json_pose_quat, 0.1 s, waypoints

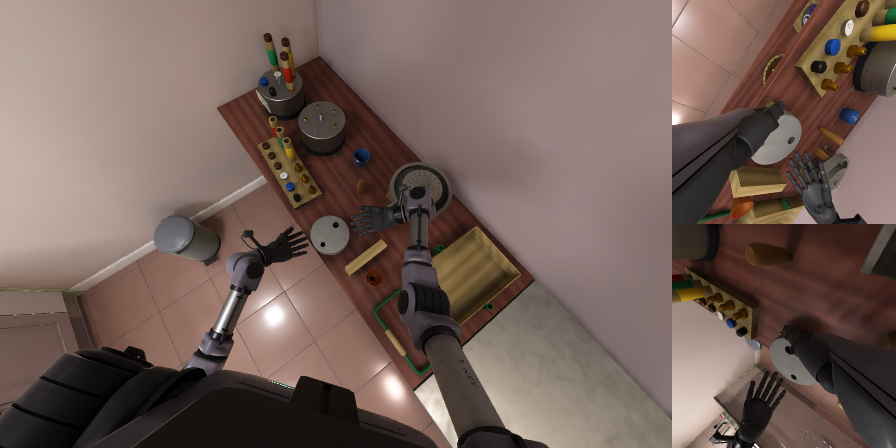R 479 17 992, -46 88 15, 15 25 -96, 28, tips 55 104 74, 30 140 102, 5 153 102, -20 145 98, -44 120 89. L 382 165 988, 62 -78 8, -25 -10 96, 30, tips 56 -104 74, 30 -143 97, 5 -153 102, -20 -145 97, -44 -123 85. Base. Camera 210 13 1722, 30 8 -95, 26 -97 0
{"right": {"position": [0.479, 0.017, 0.992], "rotation": [0.754, -0.608, -0.232, 0.087], "gripper": 0.028, "thumb": [0.055, 0.104, 0.074], "index": [0.030, 0.140, 0.102], "middle": [0.005, 0.153, 0.102], "ring": [-0.020, 0.145, 0.098], "little": [-0.044, 0.120, 0.089]}, "left": {"position": [0.382, 0.165, 0.988], "rotation": [0.658, 0.664, 0.138, 0.327], "gripper": 0.030, "thumb": [0.056, -0.104, 0.074], "index": [0.030, -0.143, 0.097], "middle": [0.005, -0.153, 0.102], "ring": [-0.020, -0.145, 0.097], "little": [-0.044, -0.123, 0.085]}, "base": [0.000, 0.000, 0.000]}

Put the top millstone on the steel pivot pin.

{"right": {"position": [0.474, 0.024, 0.961], "rotation": [0.754, -0.609, -0.232, 0.087], "gripper": 0.029, "index": [0.030, 0.142, 0.098], "middle": [0.005, 0.153, 0.103], "ring": [-0.020, 0.144, 0.098], "little": [-0.044, 0.122, 0.085]}, "left": {"position": [0.387, 0.158, 0.957], "rotation": [0.657, 0.665, 0.138, 0.326], "gripper": 0.029, "index": [0.030, -0.144, 0.097], "little": [-0.044, -0.124, 0.084]}}
